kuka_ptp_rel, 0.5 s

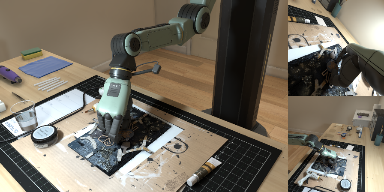R joints 1 36 61 15 -62 -29, 804 46 15, 3 -4 -100, 91 41 1, 18, tips 22 30 129, 23 82 131, 8 53 85, -13 49 76. Torso joints 591. Camera 1190 528 506, -62 -60 -51, -67 74 -6

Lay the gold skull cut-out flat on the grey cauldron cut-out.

PTP_REL {A1 -0.01, A2 -0.02, A3 2.55, A4 -0.33, A5 -2.42, A6 0.73}
GRIP(17.7)
SET_middle({middle_x 0.0, middle_y -0.6, middle_z 1.8})
SET_ring({ring_x 0.0, ring_y 0.0, ring_z 1.0})
